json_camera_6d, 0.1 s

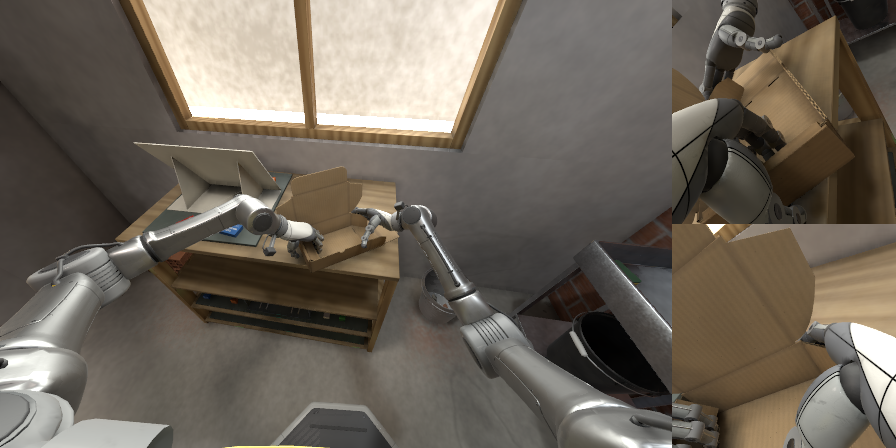R 53 19 777, -86 50 11, -21 -54 81, 104, tips 6 -39 115, 25 133 120, 7 134 120, -11 134 117. L -103 96 742, -4 65 76, -91 29 -29, 54, tips 14 -24 134, 25 -94 136, 6 -94 136, -11 -94 132. Base. Head 3 45. Camera 1395, 0 -71 -71
{"right": {"position": [0.053, 0.019, 0.777], "rotation": [-0.468, -0.675, -0.571, -0.208, -0.543, 0.813], "gripper": 0.104, "thumb": [0.006, -0.039, 0.115], "index": [0.025, 0.133, 0.120], "middle": [0.007, 0.134, 0.120], "ring": [-0.011, 0.134, 0.117]}, "left": {"position": [-0.103, 0.096, 0.742], "rotation": [0.408, 0.700, -0.586, -0.912, 0.288, -0.292], "gripper": 0.054, "thumb": [0.014, -0.024, 0.134], "index": [0.025, -0.094, 0.136], "middle": [0.006, -0.094, 0.136], "ring": [-0.011, -0.094, 0.132]}, "base": [0.000, 0.000, 0.000], "head": [0.058, 0.781]}

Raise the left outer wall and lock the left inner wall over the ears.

{"right": {"position": [0.053, 0.023, 0.781], "rotation": [-0.458, -0.664, -0.591, -0.210, -0.565, 0.798], "gripper": 0.104, "thumb": [0.005, -0.033, 0.119], "index": [0.025, 0.133, 0.119], "middle": [0.007, 0.134, 0.120], "ring": [-0.011, 0.134, 0.117]}, "left": {"position": [-0.105, 0.094, 0.740], "rotation": [0.410, 0.699, -0.586, -0.911, 0.290, -0.292], "gripper": 0.052, "thumb": [0.014, -0.025, 0.134], "index": [0.025, -0.094, 0.136], "middle": [0.006, -0.092, 0.136], "ring": [-0.011, -0.094, 0.131]}, "base": [0.000, 0.000, 0.000], "head": [0.058, 0.781]}
